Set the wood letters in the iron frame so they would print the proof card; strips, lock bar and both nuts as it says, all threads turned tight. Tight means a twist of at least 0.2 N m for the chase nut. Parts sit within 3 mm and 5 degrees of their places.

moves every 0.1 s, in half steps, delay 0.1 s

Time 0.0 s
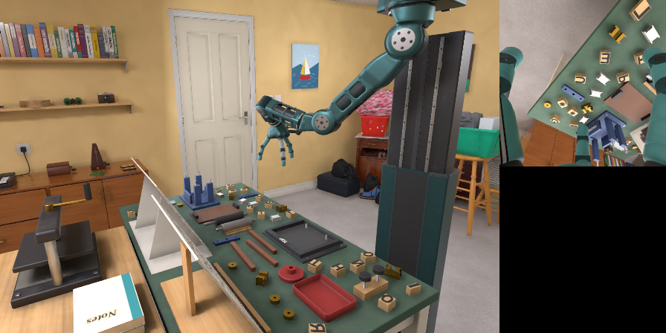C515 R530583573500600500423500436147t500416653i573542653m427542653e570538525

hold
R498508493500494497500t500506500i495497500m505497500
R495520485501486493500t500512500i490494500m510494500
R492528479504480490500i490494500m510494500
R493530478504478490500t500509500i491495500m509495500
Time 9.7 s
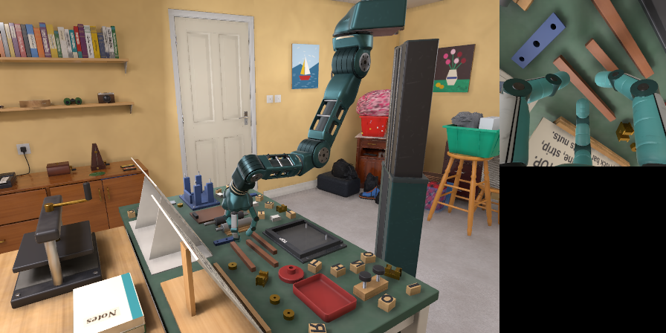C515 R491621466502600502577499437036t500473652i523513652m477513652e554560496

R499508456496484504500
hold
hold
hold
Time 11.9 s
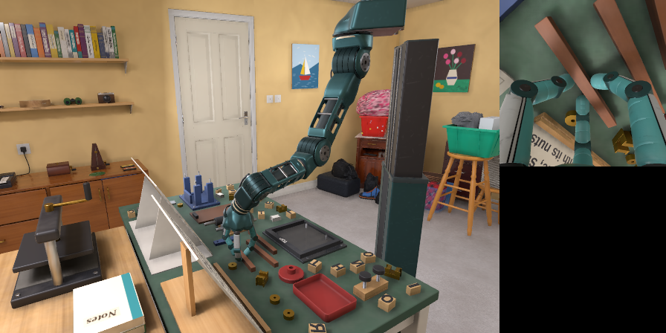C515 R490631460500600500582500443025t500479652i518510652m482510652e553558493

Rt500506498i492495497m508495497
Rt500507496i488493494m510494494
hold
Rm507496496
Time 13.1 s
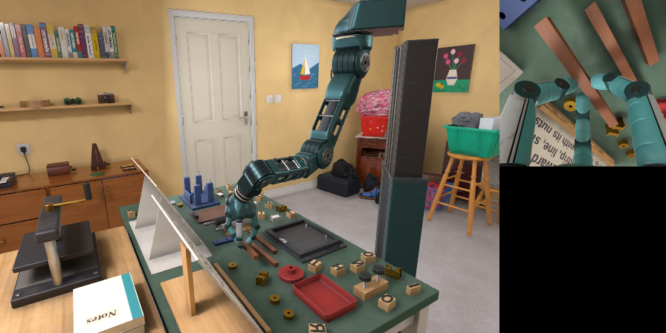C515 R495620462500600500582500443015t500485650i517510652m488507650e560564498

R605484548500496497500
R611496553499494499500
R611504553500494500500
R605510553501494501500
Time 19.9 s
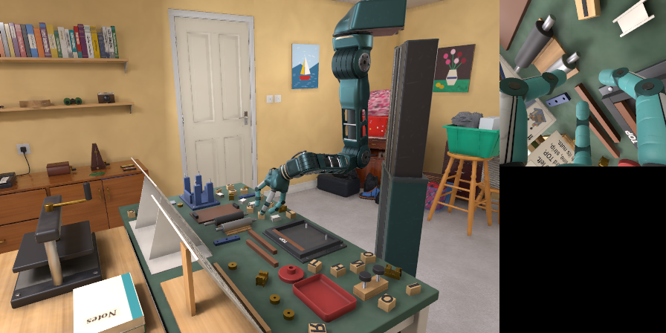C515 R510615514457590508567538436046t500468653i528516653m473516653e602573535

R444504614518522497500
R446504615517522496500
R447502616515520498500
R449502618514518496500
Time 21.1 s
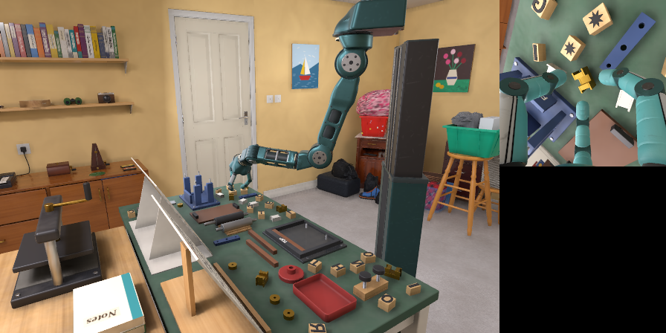C515 R480617593476589538546545423046t500468653i528516653m473516653e563570535

R475508574500504497500
R487506539499502499500
hold
hold
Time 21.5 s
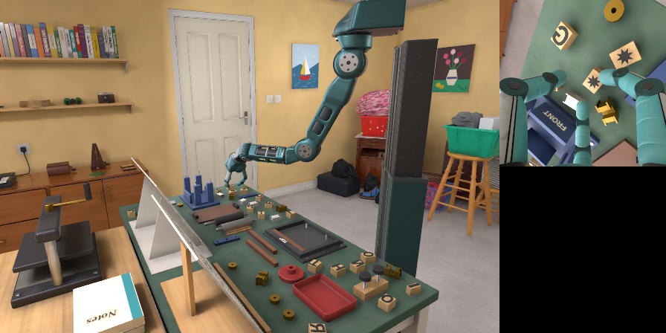C515 R476618603479590537545543422046t500468653i528516653m473516653e557566541

hold
hold
R499500501
hold
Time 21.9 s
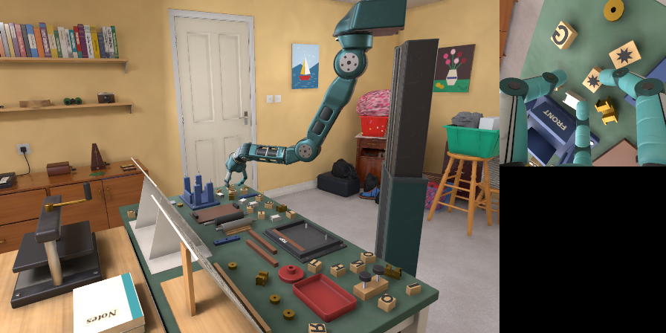C515 R476618603478590538545543422046t500468653i528516653m473516653e557567541

R497500500
R497500500
hold
hold
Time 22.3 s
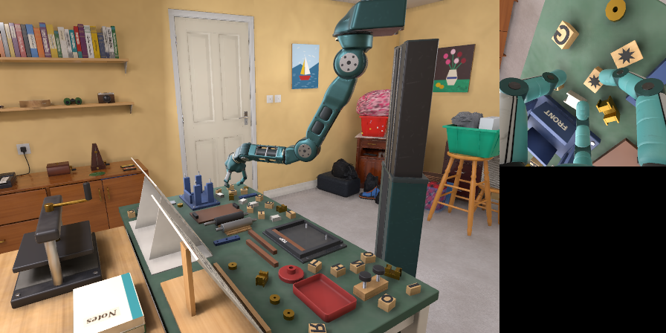C515 R476618603478590538545544422046t500468653i528516653m473516653e556566541

R497510503500504500500
R495518506
R495522506500504500500
R496522507
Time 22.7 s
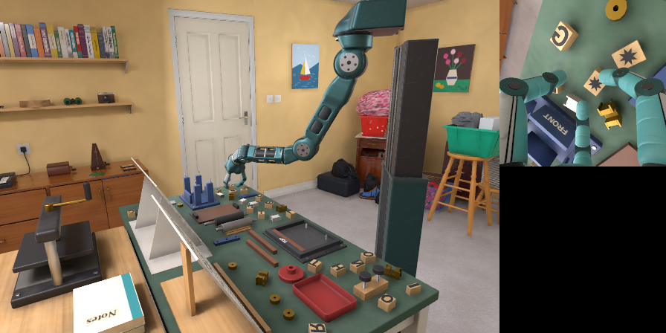C515 R475621604479590538544543421046t500468653i528516653m473516653e554565542

R496524507
R496526507
R498522506
R498516506
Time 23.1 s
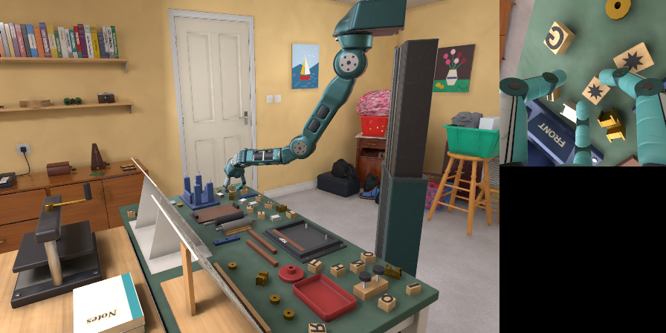C515 R474626606479590538543544421046t500468653i528516653m473516653e552564543

hold
R500504500
hold
hold
Rt500505500i496498500m505497500
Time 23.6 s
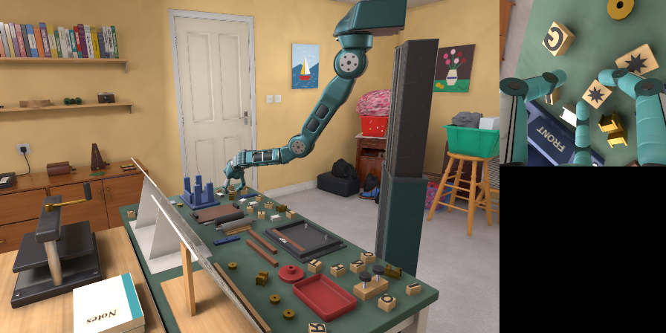C515 R474627606480590539543544421046t500468653i527516653m473516653e551563544

Rt500505499i495497499m506497498
Rt500509497i489494496m512493495
Rt500513495i485491493m517490492
Ri485491493
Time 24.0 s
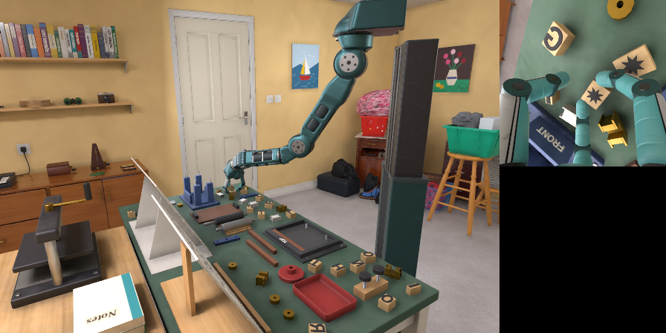C515 R474627606480590538543543421035t500476651i523513652m477513652e551563544

Rm516491493
Rt500501500i486492495m514492494
Rt500490504i500500501m500500501
hold
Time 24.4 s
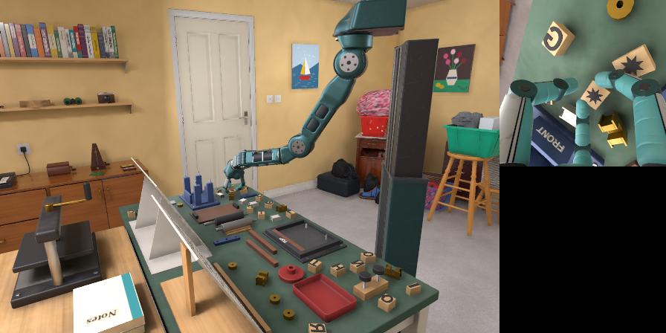C515 R474627606480590538543543421028t500484648i523513652m477513652e551563544

R500488500i500500501m500500501
R500466500
R501454496496504504500t500499501m502499500
R506466487488514511500i498499500
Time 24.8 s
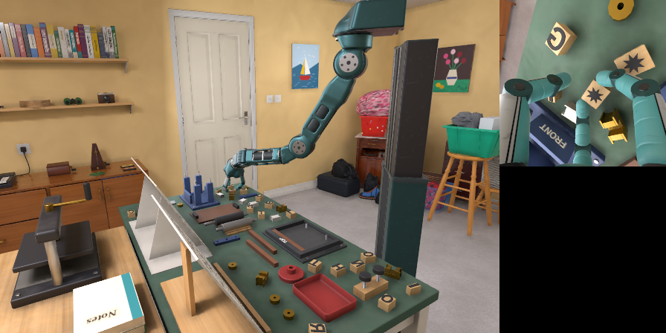C515 R474624606480590538543543421037t500475652i524514653m476514653e552564543

R513478474478526518500i497498499m503498499
R516482458469538526500
R519484445462542531500
R522486439459542531500i497498499
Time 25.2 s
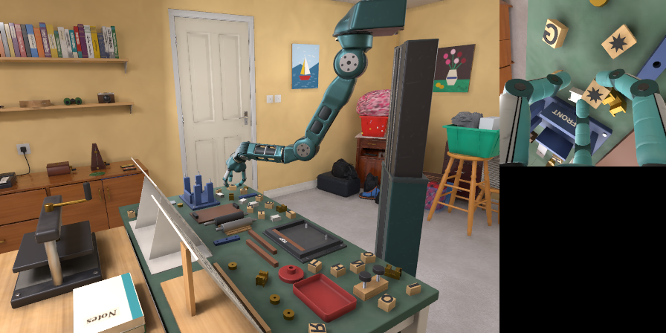C515 R477618599472592527518533407037t500474653i524514653m476514653e558567540

R526488435459544531500m503498499
R529492432461544529500i496498499m504498498
R530496427459544528500
R530500425459544528500
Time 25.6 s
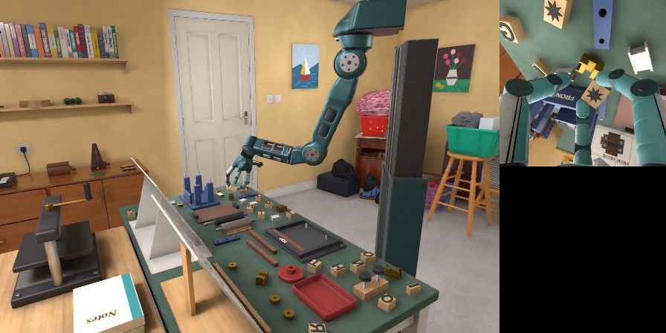C515 R482616584457589512483505402037t500474653i524514653m477514653e566571535

R529500422459546525500i496497498
R531502417457546521500
R530502415457546518500i495497498
R533502412456548517500m504497498
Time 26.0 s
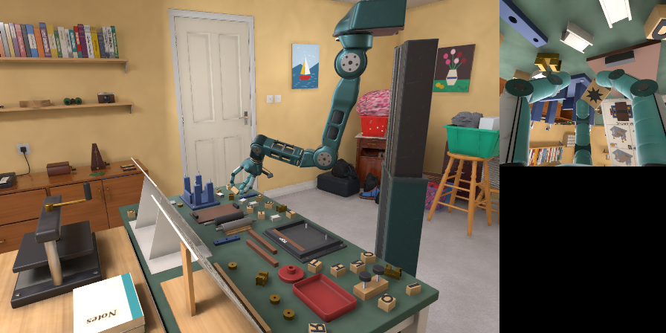C515 R488615567443582503454471416036t500474653i523514653m476514653e576573530

R534500410455548514500
R534498407457548510500m505497498
R535496403455548506500i495497498
R537496401453548501500
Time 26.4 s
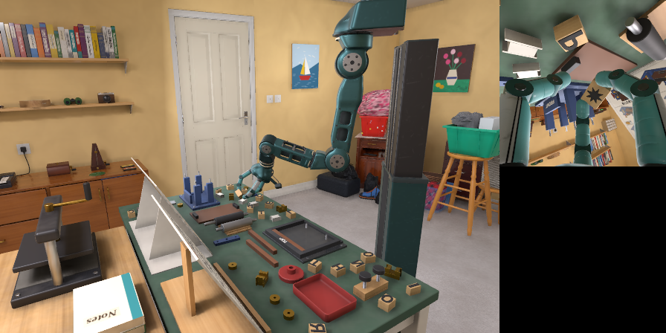C515 R494615550436577500436447445036t500474653i523513653m477514652e583574527

R538498400453548499500
R539500398453548499500
R541502397453548496500m506497499
R542504398454546491500
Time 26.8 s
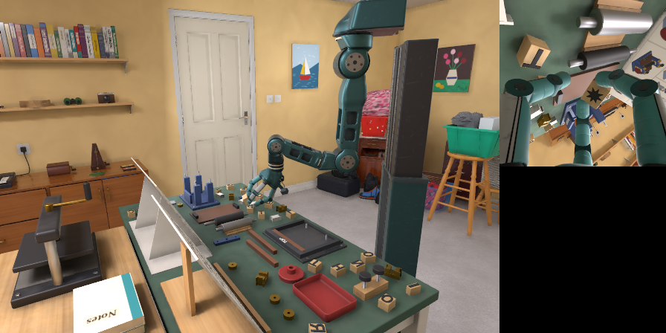C515 R502614529435576498424436490036t500474653i523513653m477514652e590574526

R545504401455544484500i494497498
R548504404456544477500
R554504406458542468500
R558504407461538460500m506496498
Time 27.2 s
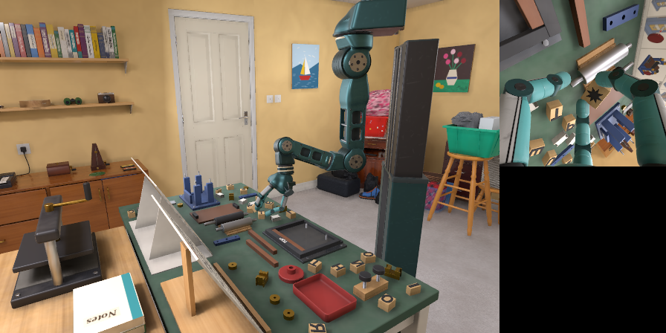C515 R512615508442581495423448536036t500474653i523513653m477514653e595574527

R561500410463534454500
R562496416469530451500m507496497
R563498420471528445500
R565502421474524442500i494496498
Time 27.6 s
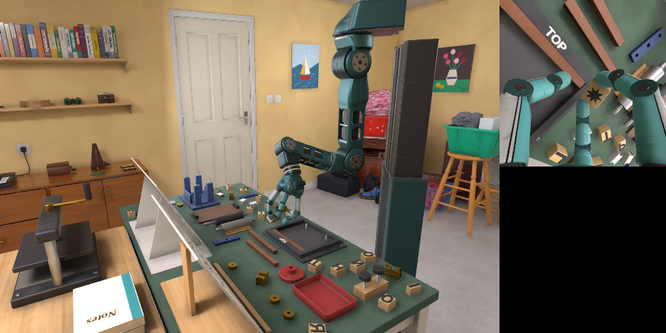C515 R527615487471594483426489567036t500474653i523513653m477513653e592574527

R566508425475522441500
R569514428477522439500
R563514435480520445500i493496497
R552514447485518457500
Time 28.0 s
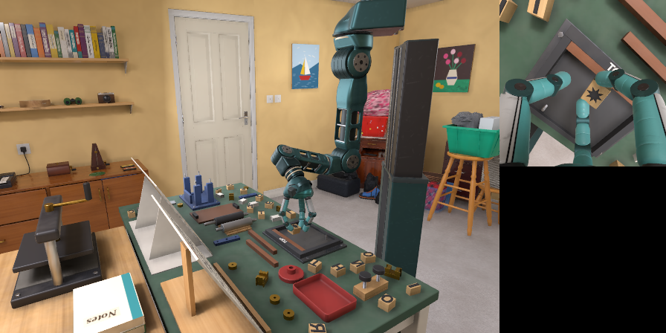C515 R541617473504596471440526576036t500474653i523514653m477513653e589574526

R532510464490514472500
R515506484494508486500
Rm507496497
hold
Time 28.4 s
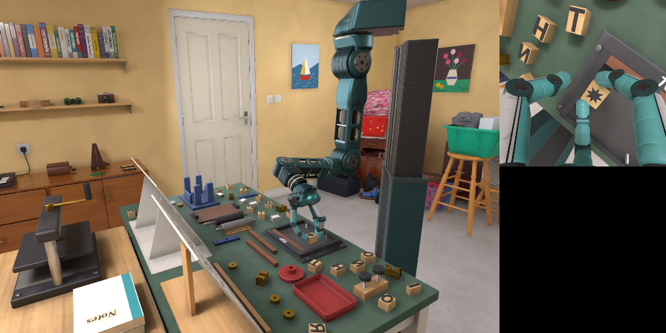C515 R549619465522590462455544578036t500474653i523513652m477513653e589574526

hold
Ri492496498
Ri492496497
R501500499
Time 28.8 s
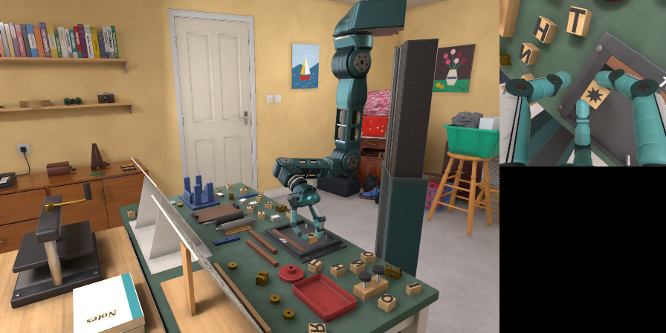C515 R549619465522590462455544578036t500474653i523513653m477513653e589574526

Rm507496497
hold
hold
R499504501501504501500
R500510503501506501500
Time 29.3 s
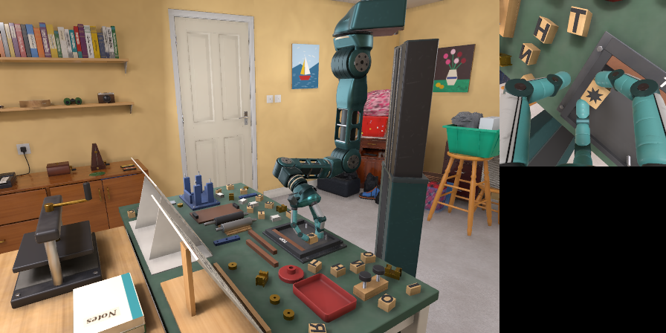C515 R549619464521590462456543578036t500474653i523513652m477513652e590574526

R500518503
R501524501m508495497
R500524500i492495497
R501520499
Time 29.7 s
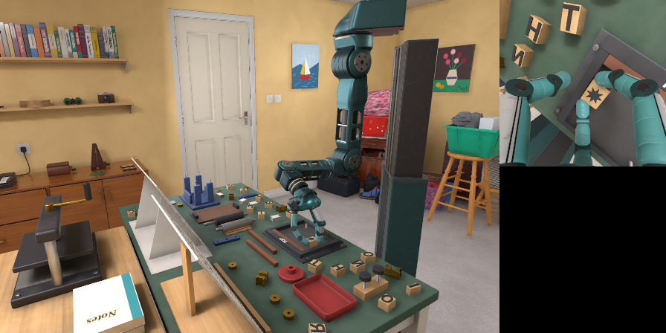C515 R549623465520590462457543579036t500474653i523513652m477513652e591574526

R500512497
R501506496
R501504496
R503502497
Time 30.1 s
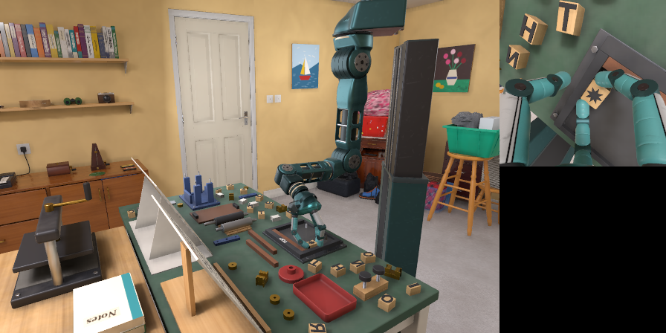C515 R549625464520590462457543579036t500474653i523513652m477513652e590574526

R501502499
hold
hold
Rt500494500i497498498m503498498
Ri498499498m502499498
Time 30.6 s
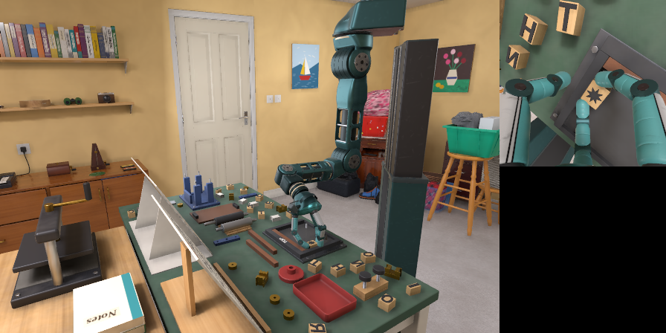C515 R549625464520590462457543579036t500474653i523513652m477513652e590574526

Ri499499498m501499498
Ri499500499m501500499
Ri500500499m500500499
Ri501500500m499500500
Rm499501500
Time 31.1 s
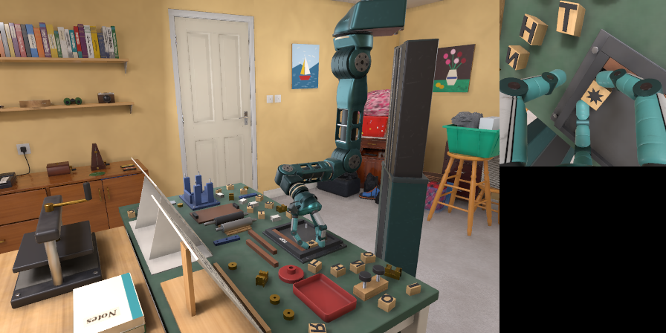C515 R550626464520590462457543579042t500468653i524514651m476514651e590574526

Ri501501500m498501500
Ri502501500m498501501
Ri502501501m498501501
Ri502501501m498501501
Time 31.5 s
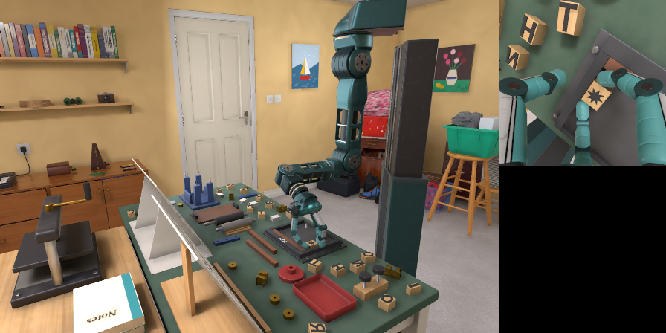C515 R550626464520590462457543579044t500468653i526515651m474515651e590574526

R500488500
R500466500
R490454499499498504500t500498500i503502501m497502501
R470456495502496510500
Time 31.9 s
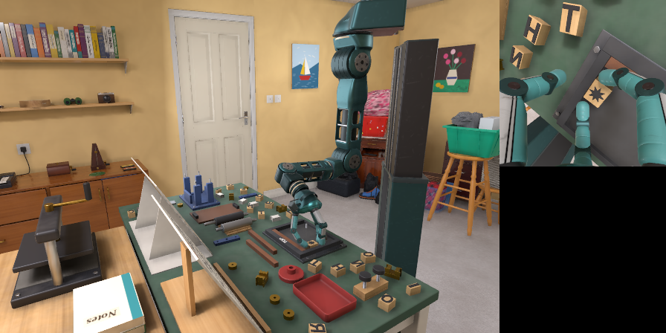C515 R550622464520590462457543579046t500468653i527516652m473516652e591574526

R443468489504490520500t500498500i502501500m498501500
R414478485503486530500
R397486483502484534500
R391490484504484535500
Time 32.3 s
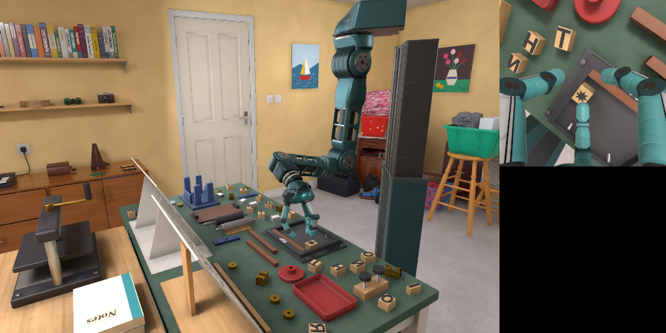C515 R535615462507593465444533576051t500466653i529517653m471517652e579574521

R393490482504484535500
R394490484505484537500
R403490486505486534500
R421492489503490527500
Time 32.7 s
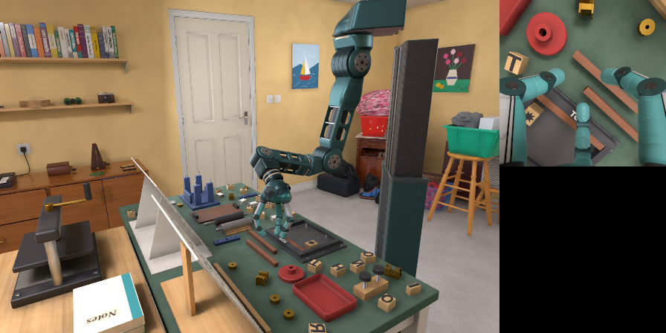C515 R512613458487594467429515569051t500466653i529517652m471517652e565570515

R450496493501494517500
R479498497
hold
R501498501501500501500
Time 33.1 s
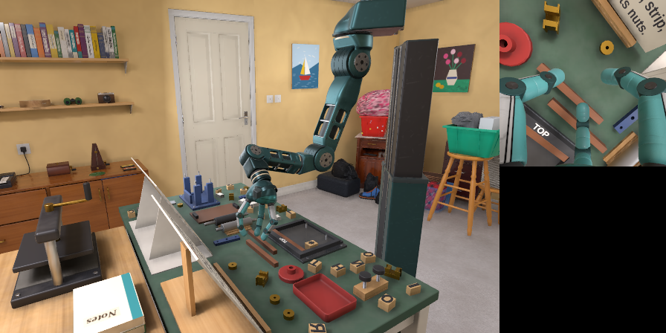C515 R503612457480592467425507566051t500466653i529517652m471517652e561569514

hold
R500500500
B501500503
B503500511
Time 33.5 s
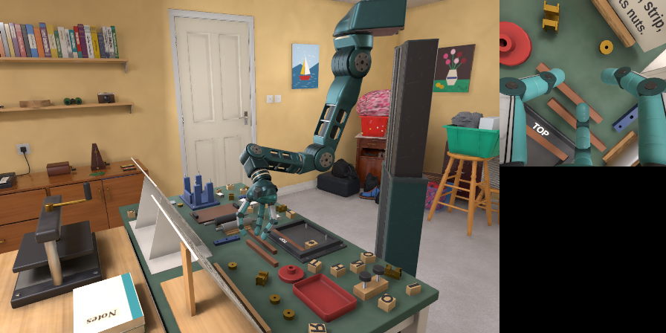C515 R503612457479592468425506566051t500466653i529517652m471517652e562569514

B507500524
B511500538
R499502499 B514501551
R500502497 B517501563
